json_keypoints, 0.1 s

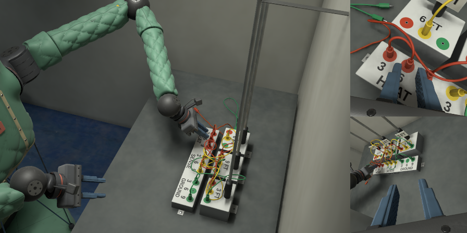R 630 -205 307, 60 58 -55, 31 -81 -50, 31. L 814 326 80, 66 23 -71, 33 -94 1, 22. Base. Camera 1032 -835 1249, -21 71 -68, 95 30 1
{"right": {"points": [557.5, -274.3, 374.0, 621.7, -184.9, 320.1, 637.5, -225.7, 294.8]}, "left": {"points": [734.9, 298.9, 165.7, 821.3, 306.4, 80.1, 807.2, 346.5, 79.9]}, "base": [0.0, 0.0, 0.000]}

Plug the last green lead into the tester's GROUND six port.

{"right": {"points": [557.4, -274.4, 374.0, 621.7, -185.0, 319.9, 637.5, -225.8, 294.8]}, "left": {"points": [713.0, 292.3, 192.0, 798.9, 298.3, 105.8, 783.7, 338.0, 103.9]}, "base": [-0.1, 0.0, 0.000]}
